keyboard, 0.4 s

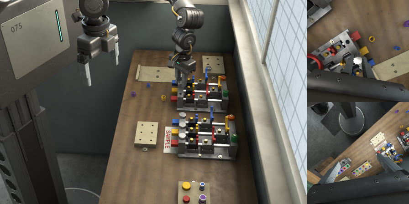R -144 558 825, 0 100 0, 53 0 85, 110. L 115 878 1211, 0 100 0, -67 0 74, 25. Base. Camera 964, 0 63 78, 100 0 0

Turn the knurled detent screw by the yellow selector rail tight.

L> e1 z15
